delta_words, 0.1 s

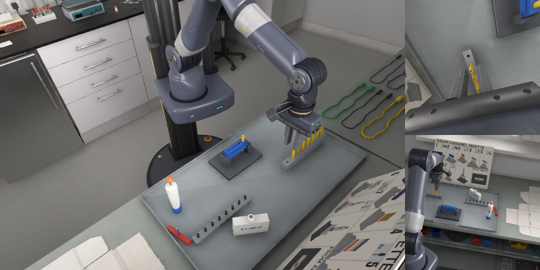R 217 569 561, -1 100 0, -63 -1 78, 20. Base. Camera 669, -5 68 73, 100 8 0

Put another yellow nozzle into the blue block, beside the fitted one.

R right 6 down 9 near 3 tipaway 0 B500500500
